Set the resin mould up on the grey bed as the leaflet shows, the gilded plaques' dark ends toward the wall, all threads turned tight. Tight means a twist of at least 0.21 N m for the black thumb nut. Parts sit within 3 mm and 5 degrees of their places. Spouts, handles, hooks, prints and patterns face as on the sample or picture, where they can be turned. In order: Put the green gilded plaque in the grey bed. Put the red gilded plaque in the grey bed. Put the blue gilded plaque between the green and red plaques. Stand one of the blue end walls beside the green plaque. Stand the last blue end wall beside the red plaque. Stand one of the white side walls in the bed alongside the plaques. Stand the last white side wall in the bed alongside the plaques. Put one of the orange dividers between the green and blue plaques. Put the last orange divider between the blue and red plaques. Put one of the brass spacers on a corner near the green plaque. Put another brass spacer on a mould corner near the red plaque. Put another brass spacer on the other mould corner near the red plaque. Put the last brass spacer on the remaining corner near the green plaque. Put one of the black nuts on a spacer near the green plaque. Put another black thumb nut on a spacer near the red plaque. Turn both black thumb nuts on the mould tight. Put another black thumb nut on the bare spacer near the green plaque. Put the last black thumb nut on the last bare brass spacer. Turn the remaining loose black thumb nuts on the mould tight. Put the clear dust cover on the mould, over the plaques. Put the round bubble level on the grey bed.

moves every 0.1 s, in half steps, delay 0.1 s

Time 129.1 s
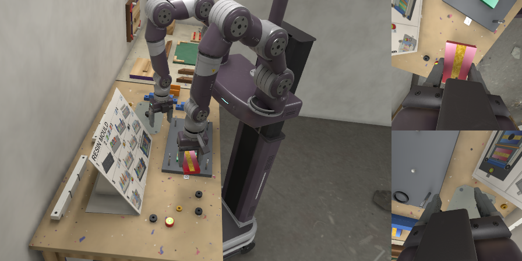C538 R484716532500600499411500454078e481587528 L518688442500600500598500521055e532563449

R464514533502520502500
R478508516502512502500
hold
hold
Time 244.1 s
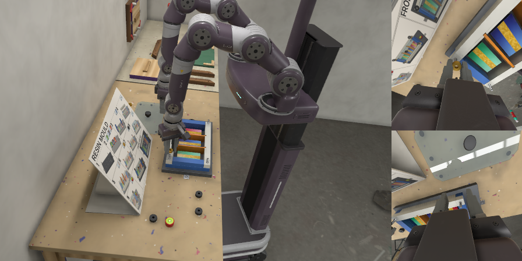C538 R488705544500600500519499598044e502579547 L501707476500600500590500544021e518582475

R408524585500510500500
R403528590502510502500
R403530588502510502500
R404530586502510502500
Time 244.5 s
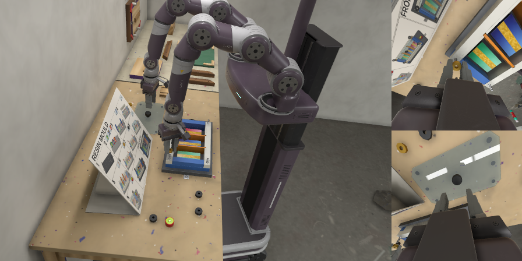C538 R469711561501600500525500597044e496588562 L501707476500600500590500544021e518582475

R407532582502510502500
R411534579502510502500
R429532565502508502500
R449530548502508502500
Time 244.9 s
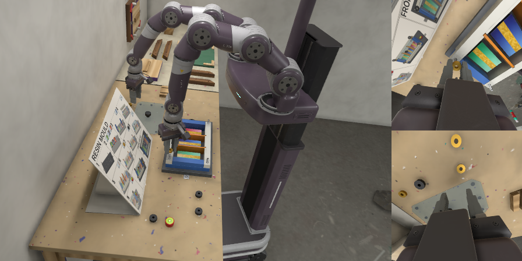C538 R448719578501600500532500595044e492606574 L501707476500600500590500544021e518582475

R470528526
R490524508
R498514500
R502506498
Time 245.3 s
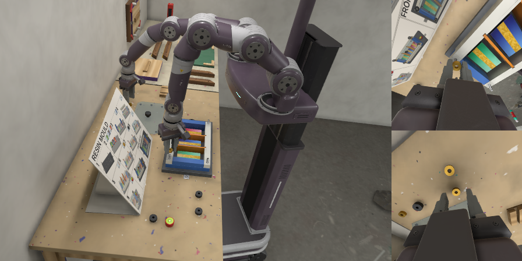C538 R441725586501600500536500593044e492620577 L501707476500600500590500544021e518582475

hold
hold
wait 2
R503496497
R503494495
